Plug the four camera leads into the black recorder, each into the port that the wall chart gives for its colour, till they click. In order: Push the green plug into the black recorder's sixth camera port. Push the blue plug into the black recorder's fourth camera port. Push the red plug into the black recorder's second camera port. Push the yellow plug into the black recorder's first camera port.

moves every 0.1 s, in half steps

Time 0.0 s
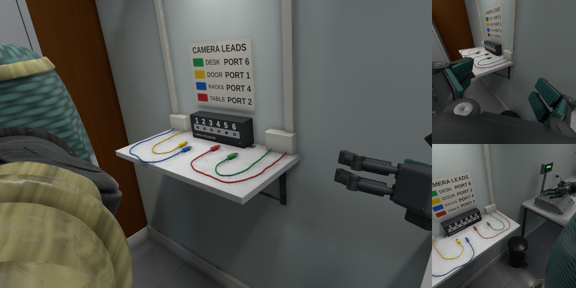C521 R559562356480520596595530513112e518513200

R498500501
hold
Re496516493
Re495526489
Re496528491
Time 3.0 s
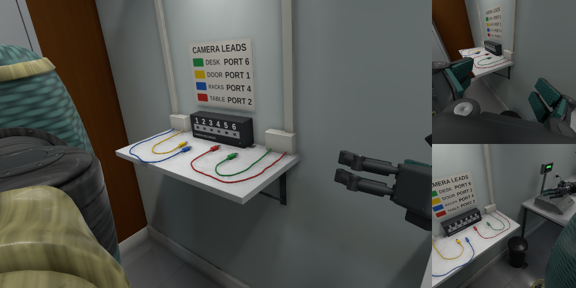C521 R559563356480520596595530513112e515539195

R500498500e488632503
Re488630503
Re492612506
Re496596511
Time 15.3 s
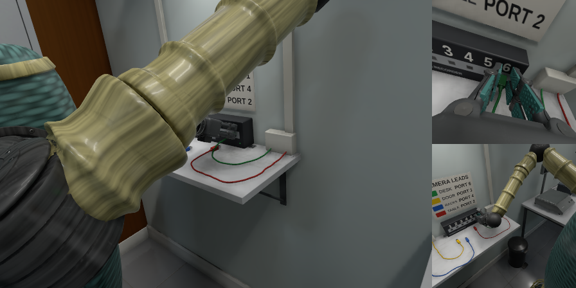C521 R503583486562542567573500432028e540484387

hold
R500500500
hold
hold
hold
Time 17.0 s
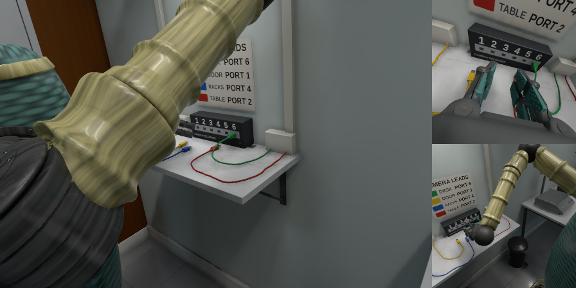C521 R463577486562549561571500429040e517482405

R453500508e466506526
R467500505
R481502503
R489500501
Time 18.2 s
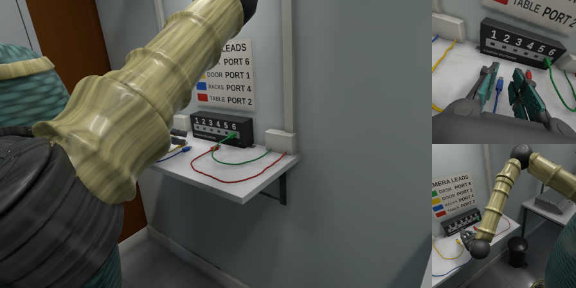C521 R458587491564543563570500429030e508488414

R509546509503500496500
R504530503
R501516502
hold
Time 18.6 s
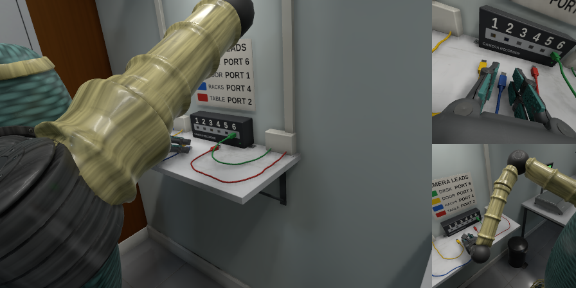C521 R460594492565541564570500429030e506493417

R500504500500500500490
R500504500500500500490
R500504500499500503490
R500504500499500503479
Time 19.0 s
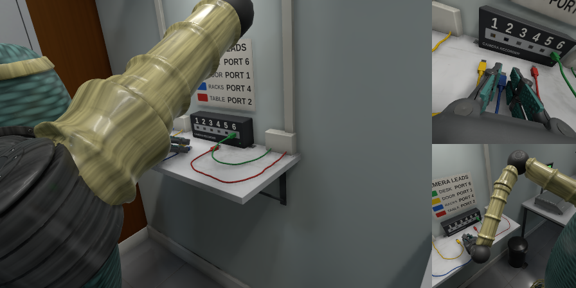C521 R460594492565541564570500428020e507493417

hold
hold
hold
hold
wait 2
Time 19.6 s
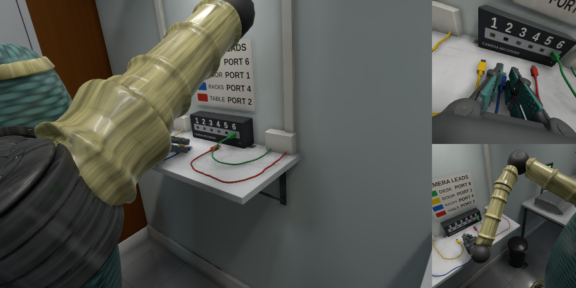C521 R460594492565541563570500428015e507493417

R498488501500498500500
R503472501e505474487
R516458501500498500500e515462475
R535454498500496500500
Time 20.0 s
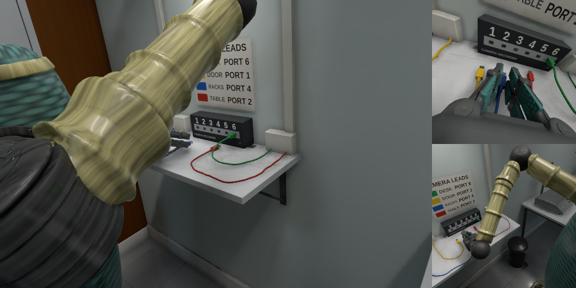C521 R462587492564541565571500430015e508489415

R562464499500496500500
R582476500500496500500
R584488503500496500500
R574492506500496500500
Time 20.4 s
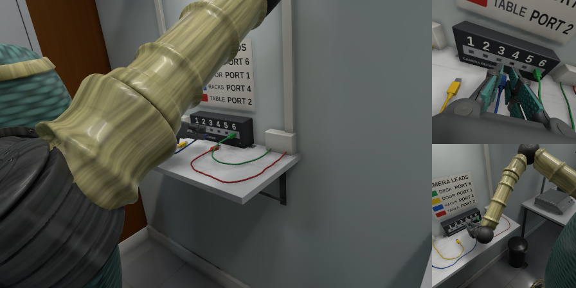C521 R478583492562542566573500432015e520484405

R554494509
R533498513
R518500514
R510500511e500500500
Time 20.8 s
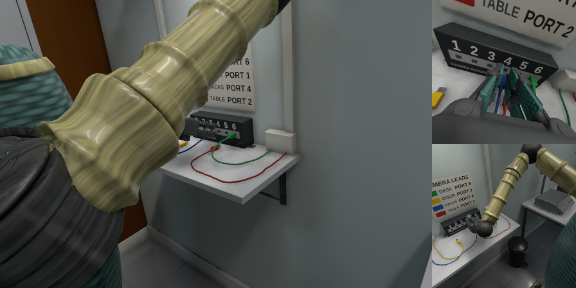C521 R485583495562542567574500432015e525483401

R505500506e497496499
R502500504
R501500502
hold
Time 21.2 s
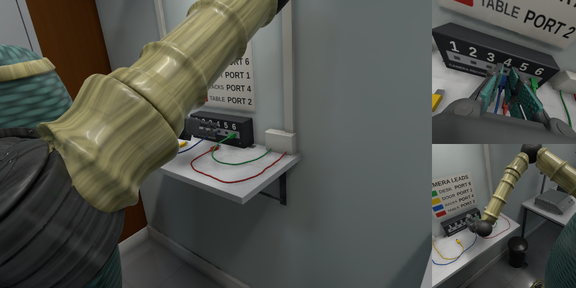C521 R486583496562542567574500432015e524483400

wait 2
R501500502
R504500505
R508500507
R510500511
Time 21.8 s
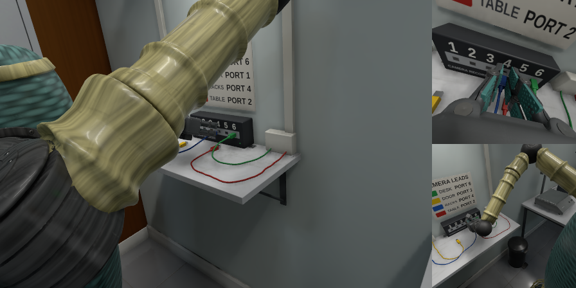C521 R487583497562542567574500432015e525483400

R513500514
R515498517
R520498522
R523498524
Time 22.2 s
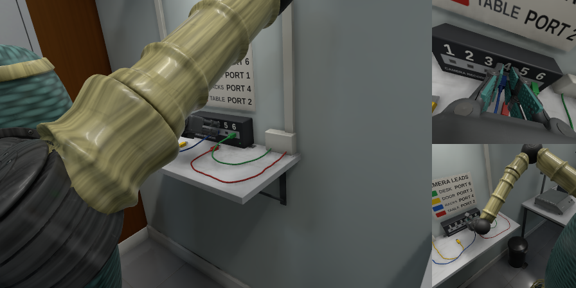C521 R489583498561543566573499432015e526484400

R523500524
R520500522
R512500514
R506500508
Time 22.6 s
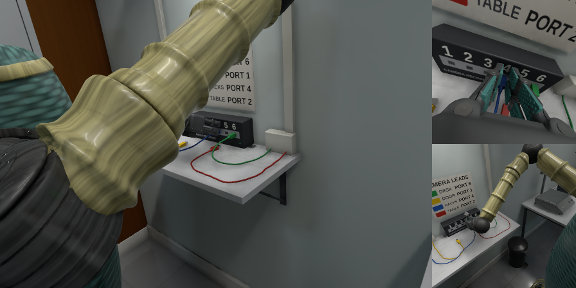C521 R489583499561544566574499432015e526484400

R501500502
R496500497
hold
hold
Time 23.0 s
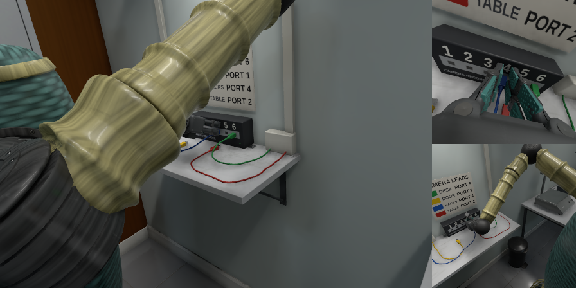C521 R489583499562542567574500432015e526484400

R498498496500500500513
hold
hold
hold
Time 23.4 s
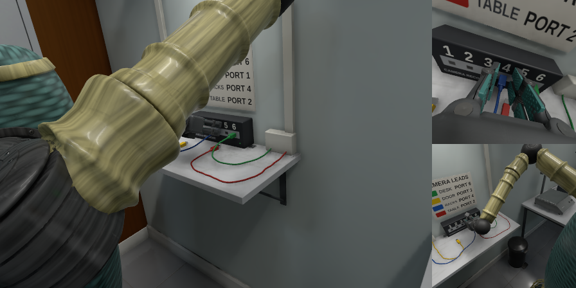C521 R489583499562542567574500432028e526484400

hold
hold
R495492494
R487482486498502501512
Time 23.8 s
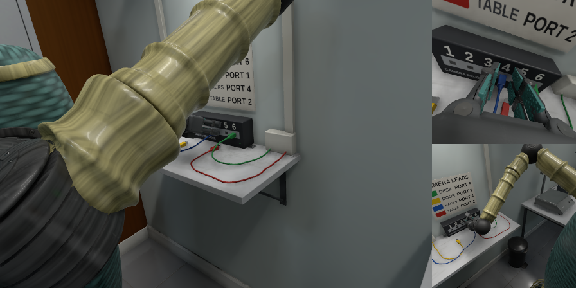C521 R488582498562542567573500432028e526484400

R480472472497506504500e493472490
R473468460495508504500
R474478452494510505500
R478492451493512508500
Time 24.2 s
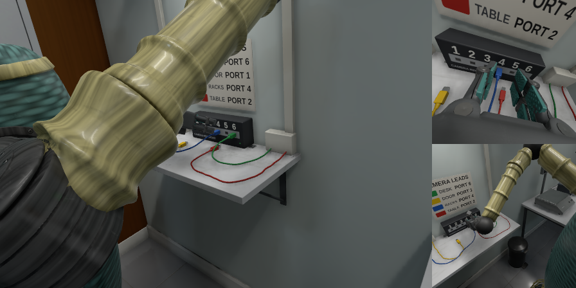C521 R483577489564547561569500428040e524478398

R485500461495510507500
R491502473495506504500
R494502483496504502500
R496502491498504501500
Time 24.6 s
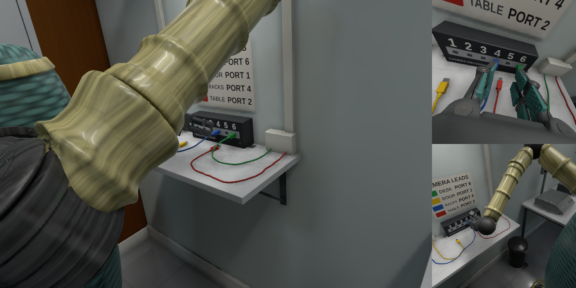C521 R481577484565550557566500425040e525478397

R497500495
R499500498
hold
hold
R506506499503498496490
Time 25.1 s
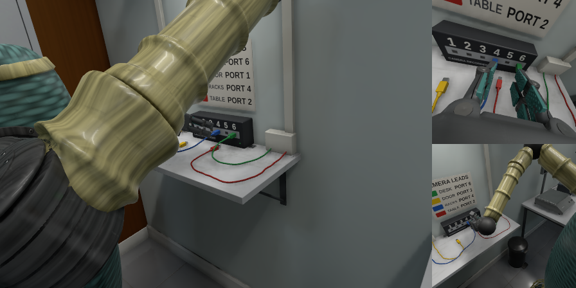C521 R481577483565550556565500424040e525478397

R514514497507496492500
R519526497510494488500
R519534502509496491500
R516538505505498496500
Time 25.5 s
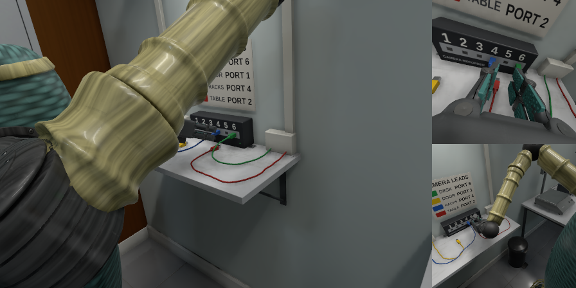C521 R485582483566543561568500426030e525481399

R511538508
R504534513e491518518
R500530518e487518520
R498526514e493520517
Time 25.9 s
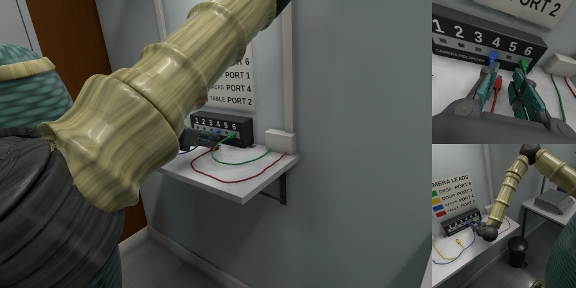C521 R486589486567542562568500427030e524485402

R500526509500500500500
R501518506
R500512504
R499508503
